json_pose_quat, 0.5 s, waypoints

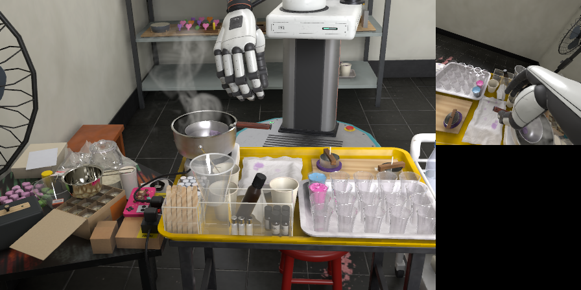R 677 -6 257, 0 27 -96, 100 1 0, 55, tips 22 30 176, 30 104 178, 6 107 177, -18 108 173, -39 113 155. Base. Camera 1780 273 661, -84 -31 -44, -32 95 -5
{"arm": {"position": [0.677, -0.006, 0.257], "rotation": [0.095, -0.698, -0.703, -0.095], "gripper": 0.055, "thumb": [0.022, 0.030, 0.176], "index": [0.030, 0.104, 0.178], "middle": [0.006, 0.107, 0.177], "ring": [-0.018, 0.108, 0.173], "little": [-0.039, 0.113, 0.155]}, "base": [0.000, 0.000, 0.000]}

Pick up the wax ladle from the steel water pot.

{"arm": {"position": [0.677, 0.004, 0.211], "rotation": [0.116, -0.654, -0.740, -0.101], "gripper": 0.060, "thumb": [0.022, 0.026, 0.177], "index": [0.030, 0.107, 0.178], "middle": [0.006, 0.107, 0.178], "little": [-0.039, 0.111, 0.155]}}
